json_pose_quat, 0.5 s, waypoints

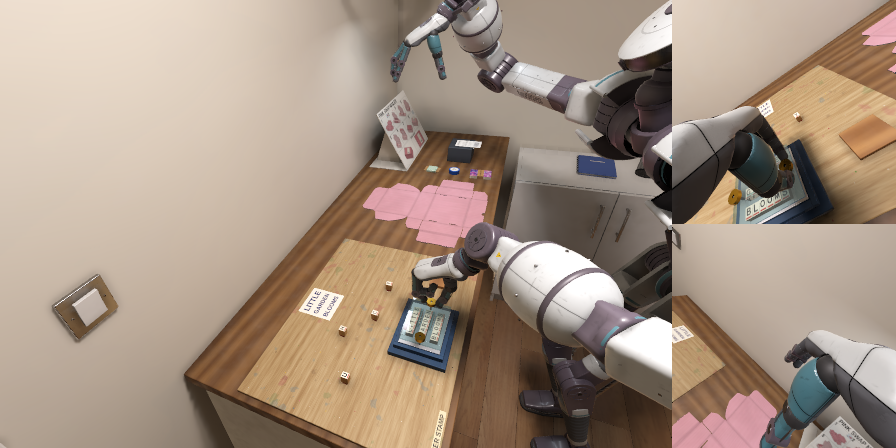R 620 -311 1375, 0 0 -100, 100 0 0, 119, tips 21 -14 152, 30 130 154, 6 130 155. L 572 222 938, 0 0 -100, -97 25 0, 8, tips 21 -38 153, 24 -77 154, 9 -54 88. Base. Camera 642 915 1644, 19 -81 -56, -98 -18 -8
{"right": {"position": [0.620, -0.311, 1.375], "rotation": [0.001, 0.707, 0.707, 0.001], "gripper": 0.119, "thumb": [0.021, -0.014, 0.152], "index": [0.030, 0.130, 0.154], "middle": [0.006, 0.130, 0.155]}, "left": {"position": [0.572, 0.222, 0.938], "rotation": [0.002, 0.612, -0.791, 0.000], "gripper": 0.008, "thumb": [0.021, -0.038, 0.153], "index": [0.024, -0.077, 0.154], "middle": [0.009, -0.054, 0.088]}, "base": [0.000, 0.000, 0.000]}

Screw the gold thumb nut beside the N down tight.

{"left": {"gripper": 0.000, "thumb": [0.014, -0.050, 0.151], "index": [0.032, -0.066, 0.152]}}
